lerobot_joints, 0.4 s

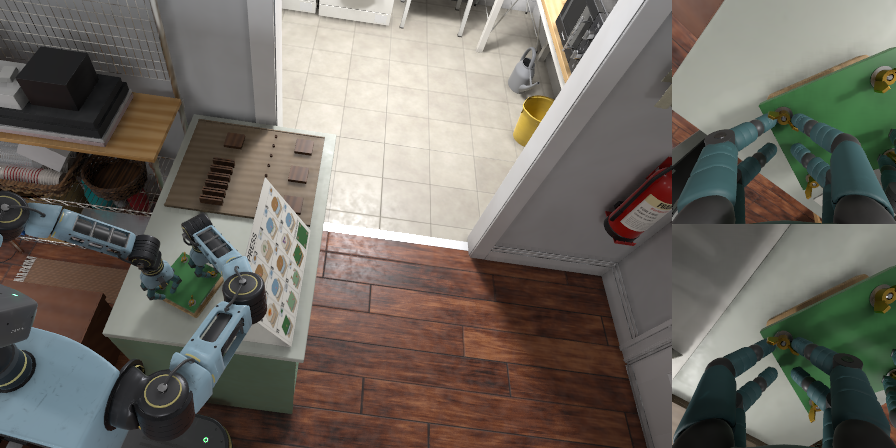R joints 75 16 -99 66 -99 72 91, 533 -76 895, 0 0 -100, -78 63 0, 16, tips 18 -16 131, 19 16 131, -19 15 131, -19 -15 131. L joints 93 11 -125 90 -87 55 41, 431 24 896, 0 0 -100, 80 -60 0, 15, tips 19 15 131, 19 -16 131, -19 -16 131, -19 16 131. Torso joints 803. Base. Camera -43 -489 2142, 56 5 -83, 22 -97 9
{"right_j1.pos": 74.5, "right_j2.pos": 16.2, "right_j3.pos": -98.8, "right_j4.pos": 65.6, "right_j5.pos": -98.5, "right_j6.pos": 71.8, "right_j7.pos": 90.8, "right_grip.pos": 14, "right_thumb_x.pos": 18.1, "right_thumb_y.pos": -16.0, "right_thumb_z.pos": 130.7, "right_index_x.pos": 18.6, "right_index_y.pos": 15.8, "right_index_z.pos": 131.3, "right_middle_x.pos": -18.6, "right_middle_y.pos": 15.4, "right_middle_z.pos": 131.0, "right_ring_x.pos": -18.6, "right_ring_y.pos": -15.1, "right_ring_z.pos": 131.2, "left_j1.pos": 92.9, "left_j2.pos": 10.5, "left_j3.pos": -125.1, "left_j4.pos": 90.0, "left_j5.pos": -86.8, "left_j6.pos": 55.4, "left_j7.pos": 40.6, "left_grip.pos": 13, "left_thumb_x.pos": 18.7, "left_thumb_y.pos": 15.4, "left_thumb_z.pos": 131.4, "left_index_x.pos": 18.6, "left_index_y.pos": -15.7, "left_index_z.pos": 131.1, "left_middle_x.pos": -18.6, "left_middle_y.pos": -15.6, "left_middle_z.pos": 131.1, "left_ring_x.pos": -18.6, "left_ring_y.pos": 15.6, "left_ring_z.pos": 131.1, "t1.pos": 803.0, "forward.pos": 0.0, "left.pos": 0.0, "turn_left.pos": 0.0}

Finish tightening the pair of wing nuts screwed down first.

{"right_j1.pos": 74.3, "right_j2.pos": 16.4, "right_j3.pos": -98.4, "right_j4.pos": 65.5, "right_j5.pos": -99.1, "right_j6.pos": 71.8, "right_j7.pos": 100.2, "right_grip.pos": 1, "right_thumb_x.pos": 19.0, "right_thumb_y.pos": -12.8, "right_thumb_z.pos": 129.5, "right_index_x.pos": 18.6, "right_index_y.pos": 9.1, "right_index_z.pos": 129.3, "right_middle_x.pos": -18.6, "right_middle_y.pos": 15.9, "right_middle_z.pos": 130.3, "right_ring_x.pos": -18.6, "right_ring_y.pos": -15.5, "right_ring_z.pos": 131.3, "left_j1.pos": 92.9, "left_j2.pos": 10.5, "left_j3.pos": -125.1, "left_j4.pos": 90.0, "left_j5.pos": -86.8, "left_j6.pos": 55.4, "left_j7.pos": 40.4, "left_grip.pos": 0, "left_thumb_x.pos": 17.7, "left_thumb_y.pos": 11.8, "left_thumb_z.pos": 130.4, "left_index_x.pos": 18.6, "left_index_y.pos": -11.7, "left_index_z.pos": 130.1, "left_middle_x.pos": -18.6, "left_middle_y.pos": -15.4, "left_middle_z.pos": 130.7, "left_ring_x.pos": -18.6, "left_ring_y.pos": 15.4, "left_ring_z.pos": 130.7, "t1.pos": 803.0, "forward.pos": 0.0, "left.pos": 0.1, "turn_left.pos": 0.0}
